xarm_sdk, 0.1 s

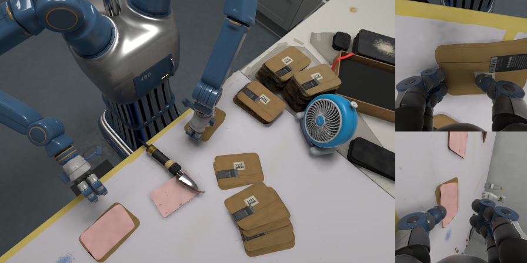R 411 -410 854, 88 -1 -47, 47 -1 88, 38, tips 0 -35 116, 15 25 117, -16 26 117. L 448 -7 785, 0 -1 -100, -18 98 -1, 45, tips 0 34 116, 15 -33 117, -15 -33 117. Camera 705 -346 1626, -27 34 -90, 69 72 6
right.set_servo_cartesian([411.5, -409.6, 853.7, 118.3, 0.1, 89.1])
right.set_gripper_position(281)
right.move_thumb(0.0, -34.9, 116.1)
right.move_index(15.2, 25.4, 117.3)
right.move_middle(-15.6, 25.6, 117.2)
left.set_servo_cartesian([448.1, -7.1, 785.2, -179.6, 0.0, -169.9])
left.set_gripper_position(330)
left.move_thumb(0.0, 33.9, 116.0)
left.move_index(15.0, -33.4, 116.9)
left.move_middle(-15.2, -33.1, 117.0)

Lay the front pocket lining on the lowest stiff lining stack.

right.set_servo_cartesian([404.4, -409.3, 886.5, 118.2, -0.1, 89.2])
right.set_gripper_position(227)
right.move_thumb(0.0, -27.9, 115.8)
right.move_index(15.2, 25.6, 117.0)
right.move_middle(-15.6, 25.7, 117.1)
left.set_servo_cartesian([448.3, -7.0, 781.2, -179.7, 0.0, -169.9])
left.set_gripper_position(334)
left.move_thumb(0.0, 34.9, 116.1)
left.move_index(15.0, -33.3, 116.8)
left.move_middle(-15.2, -32.6, 116.8)
